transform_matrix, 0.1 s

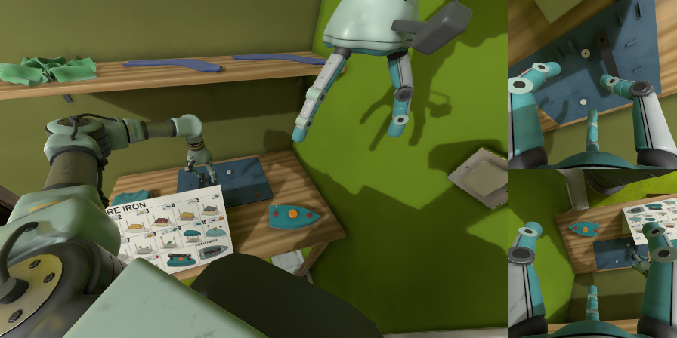R 383 24 587, 0 0 -100, 0 100 0, 142, tips 0 -82 147, 71 41 147, -71 41 147. L 483 456 173, 0 -1 -100, -68 73 -1, 75, tips 0 21 147, 50 -29 147, -50 -29 147. Base. Camera 100 37 716, 65 30 -70, 42 -91 0
right matrix: -1.000 0.002 -0.001 0.383 0.002 1.000 0.000 0.024 0.001 0.000 -1.000 0.587; gripper: 0.142; thumb: 0.000 -0.082 0.147; index: 0.071 0.041 0.147; middle: -0.071 0.041 0.147
left matrix: -0.734 -0.679 -0.001 0.483 -0.679 0.734 -0.008 0.456 0.006 -0.005 -1.000 0.173; gripper: 0.075; thumb: 0.000 0.021 0.147; index: 0.050 -0.029 0.147; middle: -0.050 -0.029 0.147
base: 0.000 0.000 0.000

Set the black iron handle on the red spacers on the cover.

right matrix: -1.000 0.002 -0.001 0.383 0.002 1.000 -0.001 0.025 0.001 -0.001 -1.000 0.587
left matrix: -0.795 -0.606 0.001 0.485 -0.606 0.795 -0.006 0.502 0.003 -0.005 -1.000 0.136; index: 0.050 -0.029 0.146; middle: -0.050 -0.029 0.146
